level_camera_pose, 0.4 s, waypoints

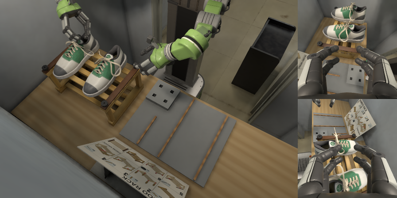R -310 638 672, 39 64 -66, -69 -26 -67, 29, tips 19 -21 147, 18 24 146, -18 24 147, -18 -21 147. L -54 669 549, -68 67 30, 41 0 91, 43, tips 18 29 147, 18 -29 146, -18 -29 147, -18 29 146. Base. Camera 1024, -4 87 49, 100 4 0
R423660418539564434431474433029t500500500i500500500m500500500r500500500 L487667387432567530541500591043t500500500i500500500m500500500r500500500 B500500500

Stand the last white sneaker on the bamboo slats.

R423659418539564434431474433030i500501501 L486667387433567530541500591043i500499500
